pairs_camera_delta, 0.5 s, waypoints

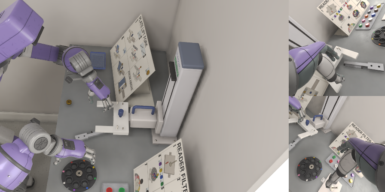R -243 217 1068, -14 64 76, 94 -15 29, 96, tips 15 -12 123, 21 106 124, 4 106 125, -13 107 122. L -200 41 1366, -13 64 76, -87 -44 22, 56, tips 15 -11 124, 24 -80 126, 6 -83 125, -10 -40 66. Base. Camera 2026, 14 -64 -76

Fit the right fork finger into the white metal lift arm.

R: position x=+0 y=+0 z=+0 rotation rx=-0.1 ry=+0.0 rz=+0.0 thumb thumb_x=+0 thumb_y=+0 thumb_z=+0 index index_x=+0 index_y=+0 index_z=+0 middle middle_x=+0 middle_y=+0 middle_z=+0 ring ring_x=+0 ring_y=+0 ring_z=+0 | L: position x=-63 y=+87 z=-18 rotation rx=-5.1 ry=+21.8 rz=+26.1 grip=-20 thumb thumb_x=+0 thumb_y=-10 thumb_z=-1 index index_x=+0 index_y=+6 index_z=+0 middle middle_x=+0 middle_y=+8 middle_z=-1 ring ring_x=+0 ring_y=-1 ring_z=+0 | base forward=+0 left=+0 turn_left=+0.0
